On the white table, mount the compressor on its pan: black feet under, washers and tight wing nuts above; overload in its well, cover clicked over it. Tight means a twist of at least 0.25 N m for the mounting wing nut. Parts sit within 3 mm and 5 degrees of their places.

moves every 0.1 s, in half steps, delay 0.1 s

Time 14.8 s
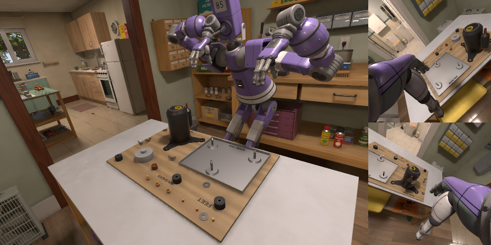C524 R521534512500600500418500443096t515488623i521606624m504606625r487607622e487490579 L572543421500600500582500557096t515512623i521394624m504394625r487393622e644546448

hold
R500494500e490512490 L500494500
R501478501e483520474 L501478501e496486499
R501464501499500501500e483514469 L500462500499500501500e494472500
R500458500e489504472 L500456500e497464500
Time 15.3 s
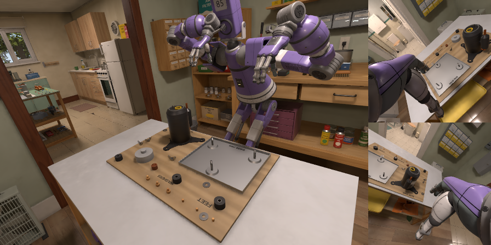C524 R521530513500600500418500443096t515488623i521606624m504606625r487607622e485492577 L572540421500600500582500557096t515512623i521394624m504394625r487393622e644544448

R500468500500500500500e492504477 L500468500e497468500
R499486499501500499500e493514482 L499488499501500499500e496484499
Re497514486
R499502499
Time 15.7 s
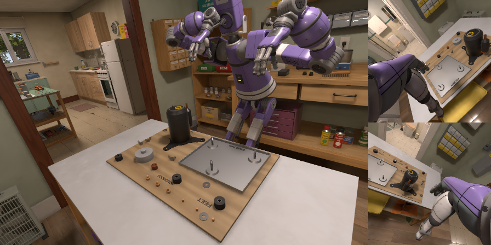C524 R521525513500600500418500443096t515488623i521606624m504606625r487607622e483494572 L572535421500600500582500557096t515512623i521394624m504394625r487393622e643538448

hold
hold
E499503
E496514
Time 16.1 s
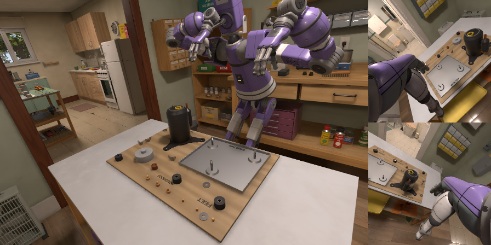C524 R521525512500600500418500443096t515488623i521606624m504606625r487607622e483495571 L572535421500600500582500557096t515512623i521394624m504394625r487393622e643538448

E492526
E491529
hold
hold
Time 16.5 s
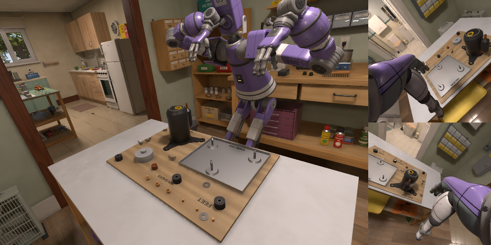C524 R521525512500600500418500443096t515488623i521606624m504606625r487607622e483495571 L572535421500600500582500557096t515512623i521394624m504394625r487393622e643538448

hold
hold
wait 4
L497500503
L492502503501502501500
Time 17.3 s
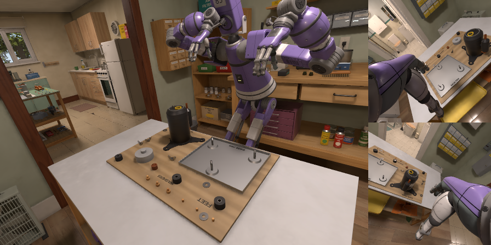C524 R521525512500600500418500443096t515488623i521606624m504606625r487607622e483495571 L572535421500600500582500557096t515512623i521394624m504394625r487393622e643538448

L485502507501506501500e489502495
L478504509501508501500e483504492
L472504512503508503500e483502492
L466504515503508503500e483502492
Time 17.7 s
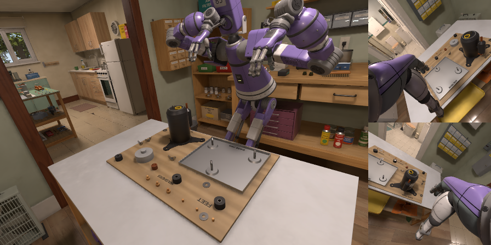C524 R521525512500600500418500443096t515488623i521606624m504606625r487607622e483495571 L568535423499600501584500554096t515512623i521394624m504394625r487393622e641539447

L461504521502512504500e483498492
L455502524502514504500e477498489
L453502527502514504500e473496488
L451500528502514504500e473494488
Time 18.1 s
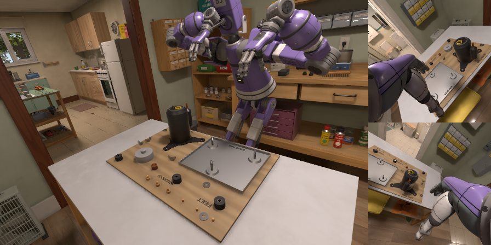C524 R521525512500600500418500443096t515488623i521606624m504606625r487607622e483495571 L559536427497600503589502546096t515512623i521394624m504394625r487393622e638538445

L450500532503516503500e476490488
L448498534503516503500e469486487
L451498534500516503500e474484489
L451496536499516501500e474478489
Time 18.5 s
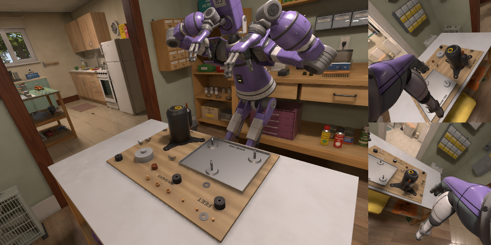C524 R521525512500600500418500443096t515488623i521606624m504606625r487607622e483495571 L548536434496600505593502536096t515512623i521394624m504394625r487393622e632536442

L456496538499516501500e476476491
L461496535499514499500e479476491
L467498532499512499500e481472493
L471498530499510499500e486472495
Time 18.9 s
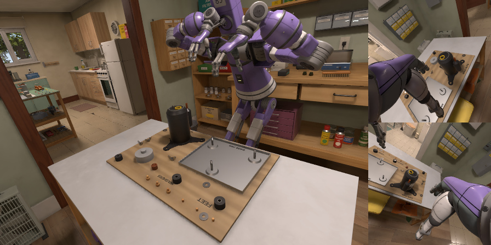C524 R521525512500600500418500443096t515488623i521606624m504606625r487607622e483495571 L539535442497600503597502526096t515512623i521394624m504394625r487393622e626531440

L477498527499508499500e487474496
L481500523497508497500e489472497
L483498520496508499500e493474499
L488500516e494478500
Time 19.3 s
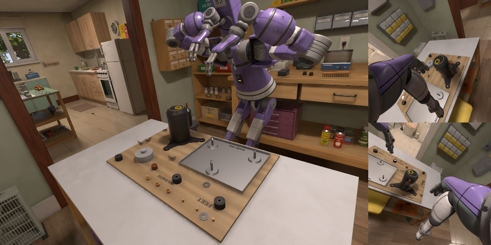C524 R521525512500600500418500443096t515488623i521606624m504606625r487607622e483495571 L534535447499600502598501519096t515512623i521394624m504394625r487393622e623525439

L492502512499504499500e494482500
L493500507e494482500
L494500506499502499500e497486500
L497500503
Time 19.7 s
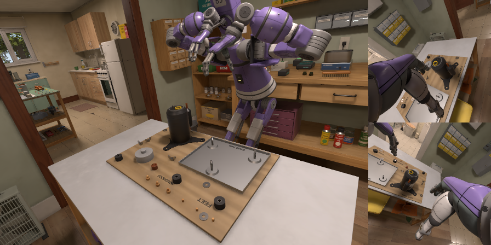C524 R521525512500600500418500443096t515488623i521606624m504606625r487607622e483495571 L533535449500600500599500517096t515512623i521394624m504394625r487393622e622521439

hold
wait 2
R503502500501500499500
R504506501503500494500
R510510504503500489500
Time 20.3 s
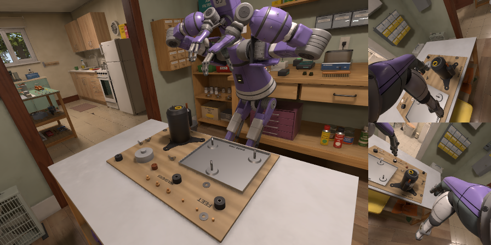C524 R521525512500600500418500443096t515488623i521606624m504606625r487607622e483495571 L532535450500600500599500516096t515512623i521394624m504394625r487393622e622520439

R516516507502500480500e495506511
R523520508504500473500e493506516
R531522511506500467500e492510514
R537522513508502460500e488518516
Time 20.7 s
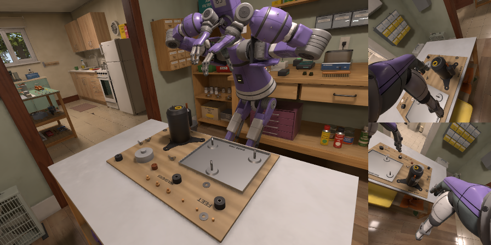C524 R525528514513599502419512443096t515488623i521606624m504606625r487607622e482496573 L532535450500600500599500516096t515512623i521394624m504394625r487393622e622521439

R544522517510504452500e485522522
R553516520510508443500e485524524
R560508521511512436500e485526527
R564496523514516430500e482530533
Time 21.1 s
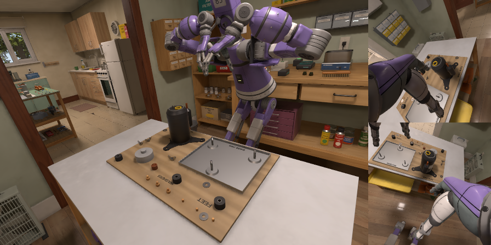C524 R536533517546588508427543447096t515488623i521606624m504606625r487607622e479501577 L532535450500600500599500516096t515512623i521394624m504394625r487393622e622521439

R566480521517518425500e484534531
R565462518521524417500e485532536
R560442513523530412500e484536543
R545426505528534407500e485538544
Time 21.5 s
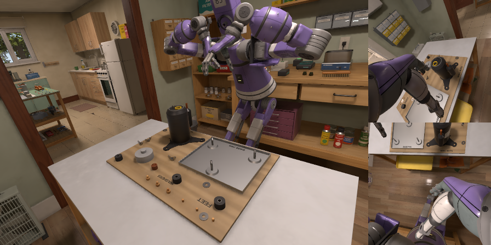C524 R551527522586550506455582464096t515488623i521606624m504606625r487607622e476507584 L532535450500600500599500516096t515512623i521394624m504394625r487393622e622520439

R525410494533538402500e488542544
R500398480537542400500e491540547
R471390467543548394500e494542550
R441394455547550393500e497538552
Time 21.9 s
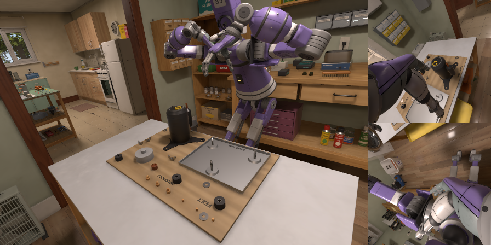C524 R558506520597484483515598490096t515488623i521606624m504606625r487607622e473515593 L532535450500600500599500516096t515512623i521394624m504394625r487393622e621521439

R408408443554550388500e498542551
R385424435558550390500e501532548
R375444431563548391500e504516537
R387464430566544397500
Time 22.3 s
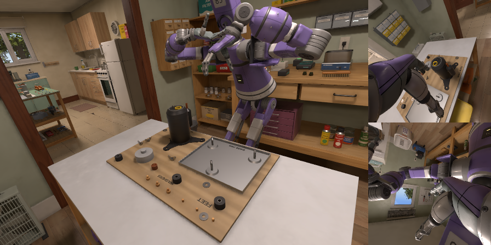C524 R539484507548439437580559504096t515488623i521606624m504606625r487607622e473522603 L532535450500600500599500516096t515512623i521394624m504394625r487393622e622521439

R411486434563538405500
R429504441563534411500
R444522449563530416500
R452538460560528422500
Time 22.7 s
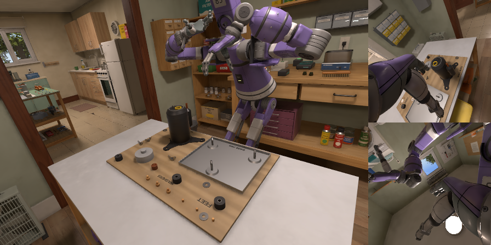C524 R516481492487465407599493489096t515488623i521606624m504606625r487607622e473521605 L532535450500600500599500516096t515512623i521394624m504394625r487393622e621521439

R460554473561530425500e500480489
R459564488559534429500e501480490
R446570507556540432500e503480503
R424566527551546435500e503486517
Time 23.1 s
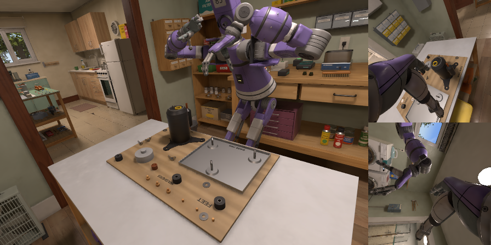C524 R505494485462522410577454456096t515488623i521606624m504606625r487607622e474516603 L532535450500600500599500516096t515512623i521394624m504394625r487393622e621521439

R404560552547552440500e504496531
R387558575544558442500e505500547
R389554593538558445500e510504554
R396550608534556447500e513508559
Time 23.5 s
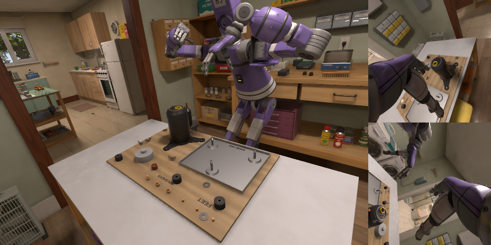C524 R486509496455568442531451418096t515488623i521606624m504606625r487607622e475514609 L532535450500600500599500516096t515512623i521394624m504394625r487393622e622520439

R415546612533552451500
R435538612529546455500
R454530606525540460500
R468526597523534464500
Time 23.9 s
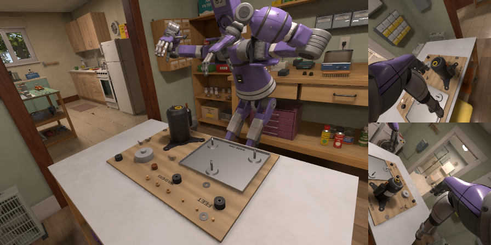C524 R468520521470592476481469407096t515488623i521606624m504606625r487607622e478516622 L532535450500600500599500516096t515512623i521394624m504394625r487393622e622520439

R481522584519528468500e513506532
R489516572516522474500e510508524
R494514561514518477500
R497508547511514483500
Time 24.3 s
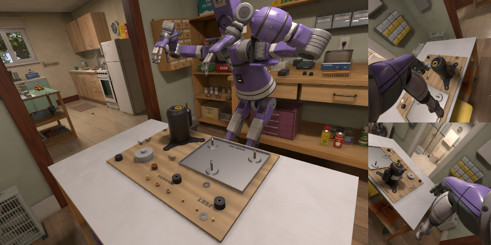C524 R464525541490599494457490410096t515488623i521606624m504606625r487607622e482517630 L532535450500600500599500516096t515512623i521394624m504394625r487393622e622521439

R499506533508508488500
R500502520506504494500
R500500506501502499500
R500500500
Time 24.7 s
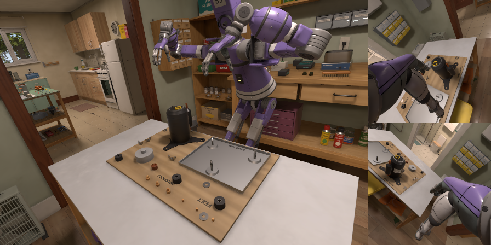C524 R464527549500600500450500414096t515488623i521606624m504606625r487607622e483518633 L532535450500600500599500516096t515512623i521394624m504394625r487393622e622520439

R500500500500500500500
R500500500
hold
Lr500501500
Li501500500m501500500r500518501
Li502500500r501547490
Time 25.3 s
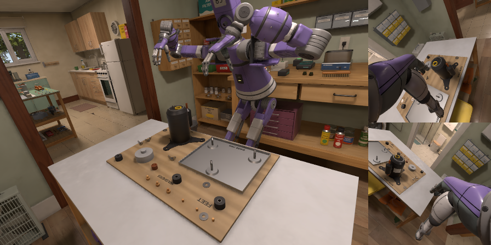C524 R464527549500600500449500414096t515488623i521606624m504606625r487607622e483517633 L532535450500600500599500516096t515512623i521394624m504394625r487393622e622520439

Li502500500m502500500r502562461
Lr502543450
Lr502517458
hold
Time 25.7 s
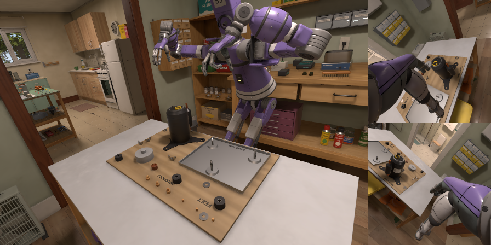C524 R464527549500600500449500414096t515488623i521606624m504606625r487607622e483517633 L532535450500600500599500516096t515512623i523394624m506394625r489458586e622520439

Lr500500493
Lr500500498
B506501498
B519503494
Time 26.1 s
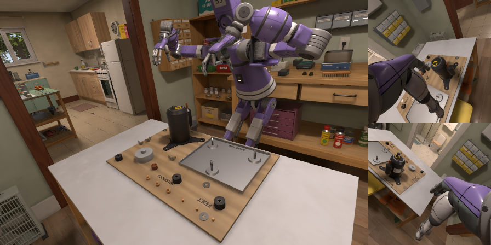C524 R464527549500600500449500414096t515488623i521606624m504606625r487607622e483517633 L532535450500600500599500516096t515512623i523394624m506394625r490460567e622520439

B534505489
B546506485
B555507483
B560508482
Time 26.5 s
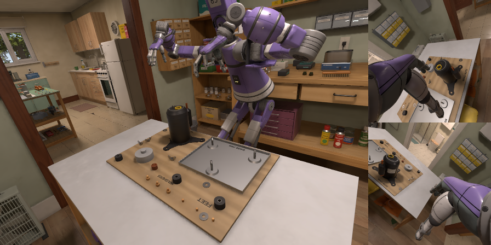C524 R455527544500600500447500415096t515488623i521606624m504606625r487607622e476517628 L520535443500600500599501514096t515512623i523394624m506394625r490460566e609520430

B562508480
B559508481
B553507483
B543506486
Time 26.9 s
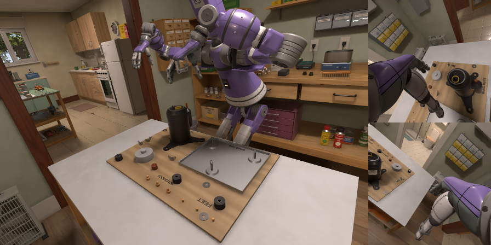C524 R434527534500600500442500418096t515488623i521606624m504606625r487607622e460517617 L493535430500600500600500508096t515512623i523394624m506394625r490460566e582520412

B530504490
B516502495
hold
hold
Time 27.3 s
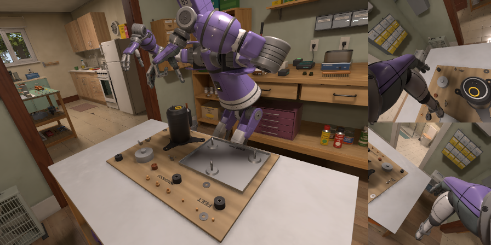C524 R422527529500600500440500420096t515488623i521606624m504606625r487607622e451517611 L478535423500600500600500505096t515512623i523394624m506394625r490460566e566520403

hold
hold
hold
hold
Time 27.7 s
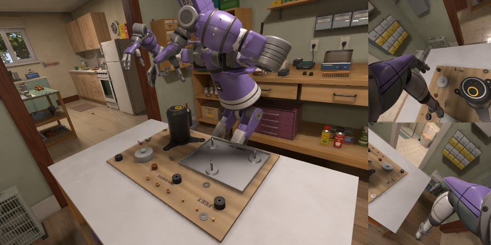C524 R423527530500600500440500420096t515488623i521606624m504606625r487607622e452517612 L479535424500600500600500505096t515512623i523394624m506394625r490460566e567520403

hold
E502502
E518514
E547535
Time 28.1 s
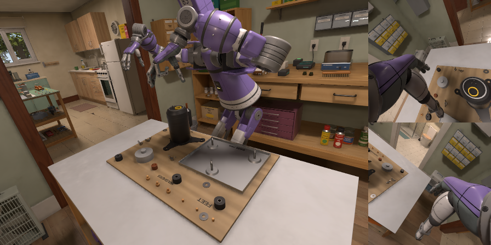C524 R423527530500600500440500420096t515488623i521606624m504606625r487607622e451517611 L479535424500600500600500505096t515512623i523394624m506394625r490460566e567520403

E581560
E606578
E615585
E604577
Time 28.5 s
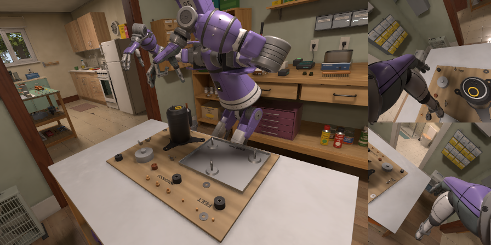C524 R423527530500600500440500420096t515488623i521606624m504606625r487607622e451517611 L479535424500600500600500505096t515512623i523394624m506394625r490460566e567520403

E575556
hold
hold
hold
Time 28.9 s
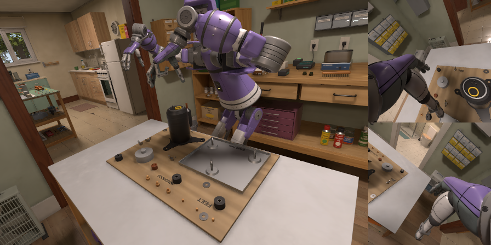C524 R423527530500600500440500420096t515488623i521606624m504606625r487607622e451517611 L479535424500600500600500505096t515512623i523394624m506394625r490460566e567520403

hold
hold
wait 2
L479520497500502500500t500495501i500509501m500506500
L455542495500506500500t500489501i500514501m500511500
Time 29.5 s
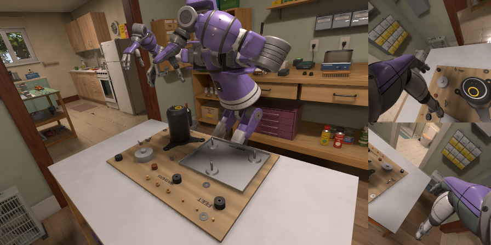C524 R423527530500600500440500420096t515488623i521606624m504606625r487607622e451517611 L479535424500600500600500505096t515512623i523394624m506394625r490460566e567520403

L434560493500508500500t500489501i501514500m500512500
L423568491500508500500t500487500i501511500m500512500
L419576490500508500500t500488500i500512500m500512500
L419576490498508501500t500488500i500511500m500512500
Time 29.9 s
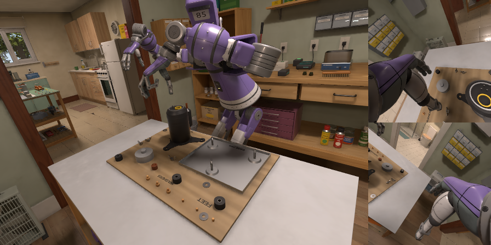C524 R423527530500600500440500420096t515488623i521606624m504606625r487607622e451517611 L467546422500600500600500500075t515499624i524411625m506407625r490460566e558524402

L417576491498510501500t500489500i500505500m500511500
L417576491501510502500t500496500i500503500m500505500e435524511
L417576491501510502500t500497500i500502500m500504500
L417576491499508502500t500497500i500503500
